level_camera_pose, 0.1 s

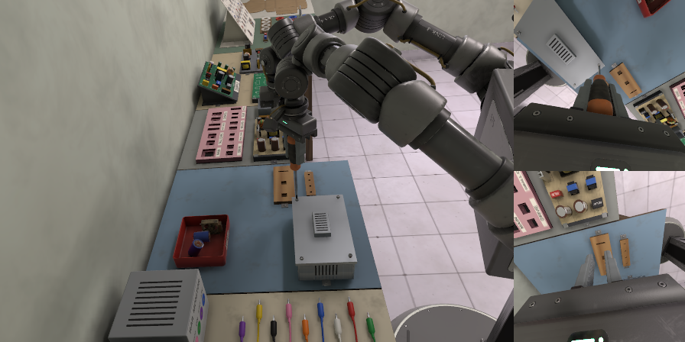R 14 611 1013, -1 100 0, 100 1 -4, 20. L 40 564 780, 0 100 0, -59 0 80, 29. Camera 782, -6 61 79, 100 10 0
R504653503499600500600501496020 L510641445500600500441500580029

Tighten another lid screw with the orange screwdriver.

L510641445500600500409500541000
